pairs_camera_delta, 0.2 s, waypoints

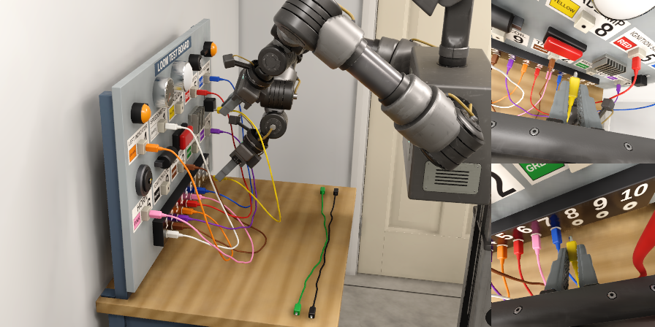R -67 32 1897, -68 67 29, 19 -22 96, 13. L -48 -138 1711, -58 51 63, 19 -67 72, 13. Base. Camera 890, 0 -92 -39

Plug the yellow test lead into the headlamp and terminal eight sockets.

R: position x=-4 y=+21 z=+21 rotation rx=-0.3 ry=+0.1 rz=+0.0 grip=-13 | L: position x=-54 y=-3 z=+9 rotation rx=+0.1 ry=-1.0 rz=+1.0 grip=-13 | base forward=+0 left=+0 turn_left=+0.0
